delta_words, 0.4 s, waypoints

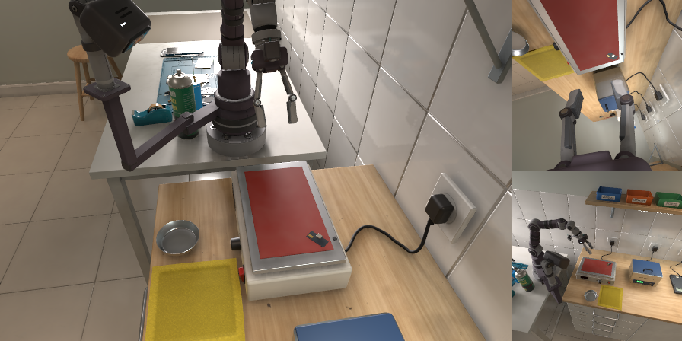R 35 286 467, 14 83 -53, 98 -6 17, 38. Camera 526, 0 65 76, 100 0 0

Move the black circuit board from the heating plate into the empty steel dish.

R right 15 up 25 near 43 tipnear 6 cw 33 tipright 32 close 1
